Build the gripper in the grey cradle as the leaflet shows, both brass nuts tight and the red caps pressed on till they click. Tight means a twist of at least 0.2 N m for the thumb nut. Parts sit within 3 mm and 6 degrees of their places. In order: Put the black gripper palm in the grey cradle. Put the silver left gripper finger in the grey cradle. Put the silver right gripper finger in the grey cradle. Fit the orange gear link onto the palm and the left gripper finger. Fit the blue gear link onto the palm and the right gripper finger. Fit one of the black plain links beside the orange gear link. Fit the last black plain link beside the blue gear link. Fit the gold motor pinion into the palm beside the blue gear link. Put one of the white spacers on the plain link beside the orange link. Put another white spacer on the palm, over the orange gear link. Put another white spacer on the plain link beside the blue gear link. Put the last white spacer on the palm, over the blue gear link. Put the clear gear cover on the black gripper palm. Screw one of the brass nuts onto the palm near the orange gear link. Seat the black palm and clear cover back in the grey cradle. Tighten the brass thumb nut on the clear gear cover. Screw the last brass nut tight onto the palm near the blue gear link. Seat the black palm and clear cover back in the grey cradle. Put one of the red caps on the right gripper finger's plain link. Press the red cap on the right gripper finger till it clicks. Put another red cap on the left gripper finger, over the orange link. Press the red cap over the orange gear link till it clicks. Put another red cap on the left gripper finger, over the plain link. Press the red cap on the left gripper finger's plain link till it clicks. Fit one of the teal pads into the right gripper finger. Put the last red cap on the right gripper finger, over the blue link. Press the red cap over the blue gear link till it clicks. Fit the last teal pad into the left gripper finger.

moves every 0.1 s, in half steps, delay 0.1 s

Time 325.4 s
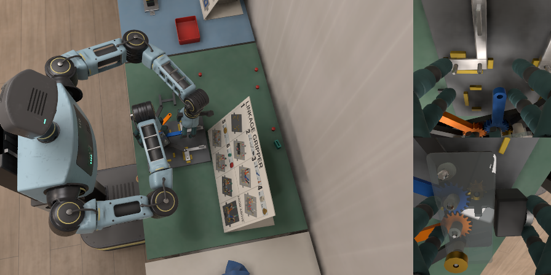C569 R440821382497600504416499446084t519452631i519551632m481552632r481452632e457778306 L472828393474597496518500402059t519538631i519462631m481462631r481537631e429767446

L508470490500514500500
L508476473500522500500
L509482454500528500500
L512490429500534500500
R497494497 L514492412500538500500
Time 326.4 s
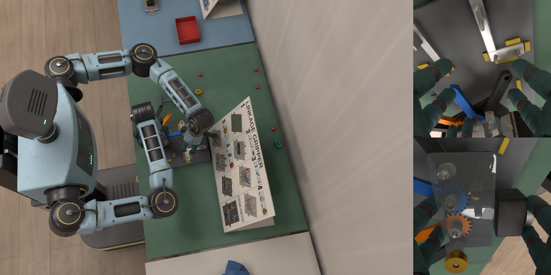C569 R440821382496600504416499446083t519452632i519551632m481552632r481452632e458778306 L476823375474597504484500401059t519538631i519462631m481462631r481537631e439765429

L493532496
L494524499
L497514503
L500504508
L503500512
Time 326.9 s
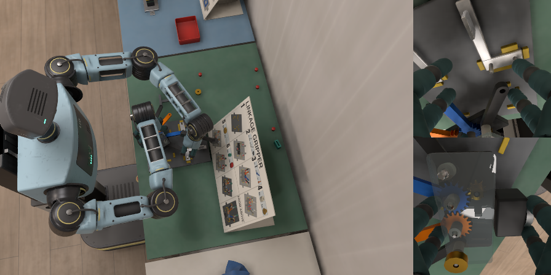C569 R440821382496600504416499446083t519452632i519551632m481552632r481452632e458778306 L475829374475597504483500402059t519538631i519462631m481462631r481537631e438767428

L506498515
L506498517
L506498517
L504498517
L505496519
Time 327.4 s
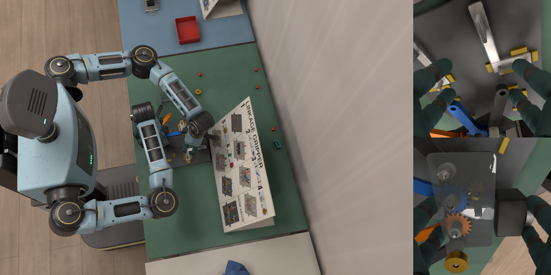C569 R440821382496600504416499446083t519452632i519551632m481552632r481452632e458778306 L477829377475597504483500401059t519538631i519462631m481462631r481538631e438767430

L505496519
L503498520
L503498520
L502498518
L500498516
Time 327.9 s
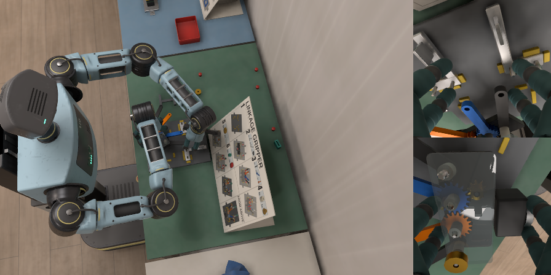C569 R440821382496600504416499446083t519452632i519551632m481552632r481452632e458778306 L478828381475597504483500401059t519538631i519462631m481462631r481538631e437766432

L499498513
L498498511
L498498509
hold
L499498502
